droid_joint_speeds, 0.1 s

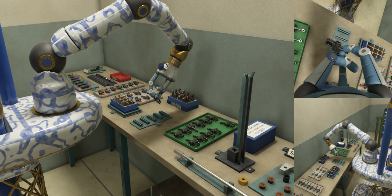R joints 21 58 30 78 -18 85 -72, 473 -15 114, -58 8 -81, 12 99 1, 14, tips 0 28 100, 9 3 143, -8 3 143. Torso joints 524. Base. Camera -178 -898 539, 53 77 -37, 81 -58 -4

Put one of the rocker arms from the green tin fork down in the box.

[-0.05, 0.13, 0.38, 0.09, -0.15, 0.22, -1.03, 1.00, 0.000, 0.000, 0.000, 0.000, 0.000, 0.000, 0.000, 0.000, 0.000, 0.000, 0.000, 0.000, 0.00]
